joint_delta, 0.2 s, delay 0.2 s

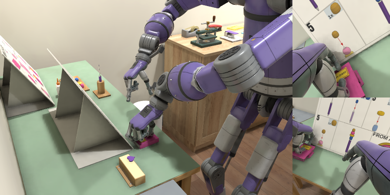R joints -2 70 -16 120 46 -29 46, 359 -258 866, -2 38 -93, 100 5 0, 62, tips 15 -6 124, 15 99 126, 6 43 74, -10 40 66. L joints 82 3 -115 82 26 -70 109, 450 -80 791, 1 0 -100, -100 -4 -1, 13, tips 17 -27 106, 18 -65 108, 6 -45 65, -10 -42 57. Torso joints 496. Base. Camera 821 623 1385, -43 -77 -47, -87 49 -1

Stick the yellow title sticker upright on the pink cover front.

R501500500500500500500501t499500500i500500500m500500499r500500500 L500500500499500500500507t499504501i499494500m500500505r500501504 B500500500
